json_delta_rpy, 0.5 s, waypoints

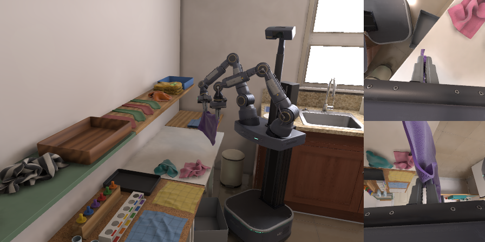R 333 -351 1060, 28 61 -74, -91 42 0, 6. L 368 -154 1063, 2 8 -100, 98 -20 0, 3. Base. Camera 1532 1277 1670, -49 -81 -33, -86 51 1

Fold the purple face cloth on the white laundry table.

{"right": {"position": {"x": 0.9, "y": -0.1, "z": 0.0}, "rotation": {"roll": 0.0, "pitch": 0.0, "yaw": -0.1}}, "left": {"position": {"x": 0.6, "y": 0.1, "z": -0.3}, "rotation": {"roll": 0.0, "pitch": -0.1, "yaw": 0.2}, "grip": 0.00}, "base": {"forward": 0.0, "left": -0.1, "turn_left": 0.0}}
